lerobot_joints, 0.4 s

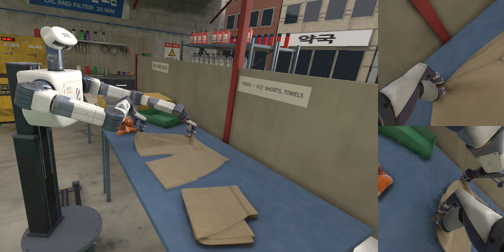R joints 72 -12 -90 88 -142 77 -113, 420 260 85, 0 0 -100, 81 59 0, 0, tips 15 32 123, 21 46 124, 4 46 125, -12 47 121, -27 49 109. L joints 72 30 -76 47 -137 59 -122, 770 352 39, 2 2 -100, -86 -52 -2, 0, tips 16 -39 124, 21 -53 125, 4 -53 125, -12 -48 121, -28 -49 109. Torso joints 669. Base. Camera 751 -1119 580, 0 95 -30, 100 3 8
{"right_j1.pos": 71.7, "right_j2.pos": -12.3, "right_j3.pos": -89.8, "right_j4.pos": 88.3, "right_j5.pos": -141.6, "right_j6.pos": 77.4, "right_j7.pos": -113.3, "right_grip.pos": 0, "right_thumb_x.pos": 15.1, "right_thumb_y.pos": 32.1, "right_thumb_z.pos": 123.0, "right_index_x.pos": 20.7, "right_index_y.pos": 46.0, "right_index_z.pos": 124.2, "right_middle_x.pos": 4.0, "right_middle_y.pos": 46.0, "right_middle_z.pos": 125.1, "right_ring_x.pos": -12.5, "right_ring_y.pos": 47.0, "right_ring_z.pos": 121.2, "right_little_x.pos": -27.1, "right_little_y.pos": 49.2, "right_little_z.pos": 109.4, "left_j1.pos": 71.6, "left_j2.pos": 30.1, "left_j3.pos": -76.0, "left_j4.pos": 47.4, "left_j5.pos": -137.1, "left_j6.pos": 58.9, "left_j7.pos": -121.6, "left_grip.pos": 0, "left_thumb_x.pos": 15.6, "left_thumb_y.pos": -38.9, "left_thumb_z.pos": 124.3, "left_index_x.pos": 21.4, "left_index_y.pos": -52.7, "left_index_z.pos": 125.3, "left_middle_x.pos": 4.4, "left_middle_y.pos": -53.0, "left_middle_z.pos": 124.9, "left_ring_x.pos": -12.5, "left_ring_y.pos": -47.9, "left_ring_z.pos": 121.1, "left_little_x.pos": -27.8, "left_little_y.pos": -49.2, "left_little_z.pos": 109.4, "t1.pos": 668.8, "forward.pos": 0.0, "left.pos": 0.0, "turn_left.pos": 0.0}

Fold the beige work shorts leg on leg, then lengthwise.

{"right_j1.pos": 78.9, "right_j2.pos": -8.5, "right_j3.pos": -88.2, "right_j4.pos": 92.2, "right_j5.pos": -134.4, "right_j6.pos": 77.9, "right_j7.pos": -113.5, "right_grip.pos": 0, "right_thumb_x.pos": 19.0, "right_thumb_y.pos": 65.4, "right_thumb_z.pos": 107.9, "right_index_x.pos": 18.6, "right_index_y.pos": 26.6, "right_index_z.pos": 114.4, "right_middle_x.pos": 5.3, "right_middle_y.pos": 36.3, "right_middle_z.pos": 118.7, "right_ring_x.pos": -12.4, "right_ring_y.pos": 47.8, "right_ring_z.pos": 121.1, "right_little_x.pos": -27.1, "right_little_y.pos": 49.2, "right_little_z.pos": 109.4, "left_j1.pos": 73.0, "left_j2.pos": 30.7, "left_j3.pos": -76.2, "left_j4.pos": 49.8, "left_j5.pos": -138.1, "left_j6.pos": 60.7, "left_j7.pos": -120.4, "left_grip.pos": 0, "left_thumb_x.pos": 20.2, "left_thumb_y.pos": -74.9, "left_thumb_z.pos": 104.9, "left_index_x.pos": 19.2, "left_index_y.pos": -32.4, "left_index_z.pos": 115.2, "left_middle_x.pos": 4.7, "left_middle_y.pos": -43.6, "left_middle_z.pos": 120.4, "left_ring_x.pos": -12.5, "left_ring_y.pos": -47.9, "left_ring_z.pos": 121.1, "left_little_x.pos": -27.7, "left_little_y.pos": -49.2, "left_little_z.pos": 109.4, "t1.pos": 669.4, "forward.pos": -0.1, "left.pos": 0.1, "turn_left.pos": 0.0}
